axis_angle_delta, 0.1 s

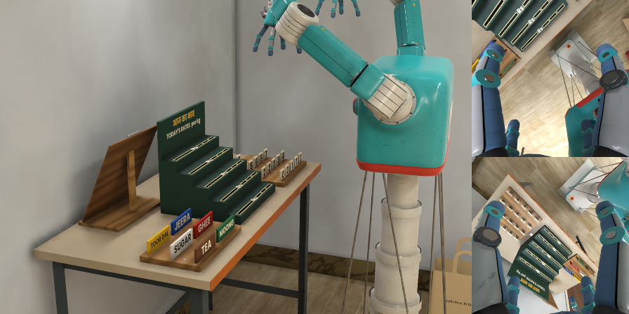R 287 -304 1421, 0 0 -100, 0 100 0, 126, tips 0 -73 123, 72 0 123, 0 72 123, -72 0 123. L 418 -1 1328, 0 0 -100, 0 -100 0, 126, tips 0 73 123, 73 0 123, 0 -73 123, -73 0 123. Base. Camera -174 2067 1618, 32 -90 -29, -94 -33 -1

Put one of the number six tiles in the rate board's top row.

right position: 0.1 0.0 0.0
left position: 0.1 0.0 0.0
base: 5.6 0.1 -1.4
